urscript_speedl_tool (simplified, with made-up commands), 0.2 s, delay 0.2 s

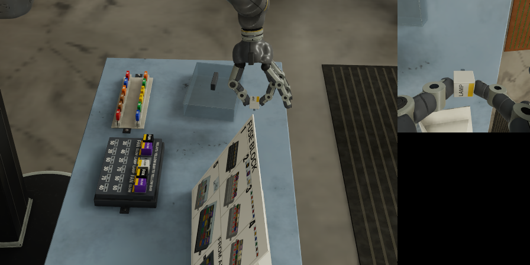R 156 1039 1400, 7 96 -26, 98 -11 -14, 21, tips 0 -24 175, 30 95 176, 0 21 177, -30 95 176. Camera 2027, 0 64 77, 100 0 0

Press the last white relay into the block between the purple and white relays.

speedl(in_tool([-0.056, -0.057, 0.004, 0.16, -0.06, 0.68]), a=5)
rq_move(244)
set_thumb([0.000, 0.000, 0.000])
set_index([0.000, 0.000, 0.000])
set_middle([0.000, 0.000, 0.000])
set_ring([0.000, 0.000, 0.000])
